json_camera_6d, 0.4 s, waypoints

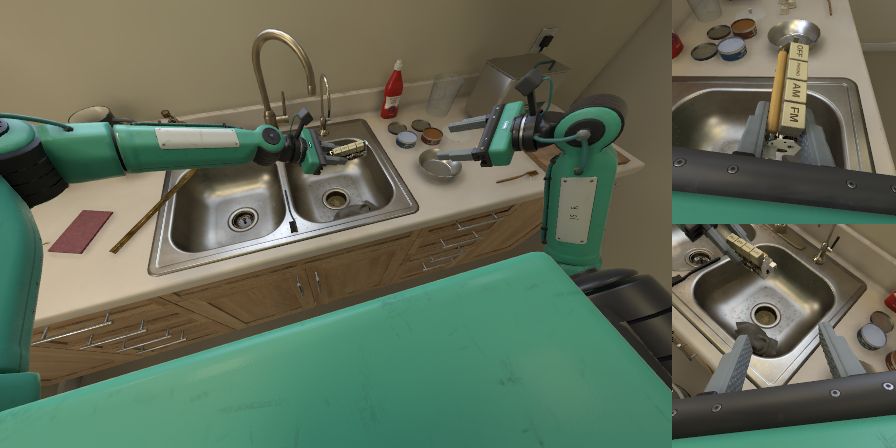R 253 -184 499, -63 -16 76, 43 -89 17, 66. L 13 -193 630, 83 -7 56, 29 91 -31, 29. Camera 1505, 0 -55 -83
{"right": {"position": [0.253, -0.184, 0.499], "rotation": [-0.646, -0.435, -0.627, 0.430, -0.886, 0.172], "gripper": 0.066}, "left": {"position": [0.013, -0.193, 0.630], "rotation": [0.480, -0.419, -0.770, 0.287, 0.905, -0.314], "gripper": 0.029}}

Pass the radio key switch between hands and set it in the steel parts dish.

{"right": {"position": [0.209, -0.173, 0.521], "rotation": [-0.667, -0.366, -0.650, 0.249, -0.931, 0.269], "gripper": 0.066}, "left": {"position": [0.052, -0.179, 0.614], "rotation": [0.531, -0.277, -0.801, 0.013, 0.948, -0.319], "gripper": 0.000}}
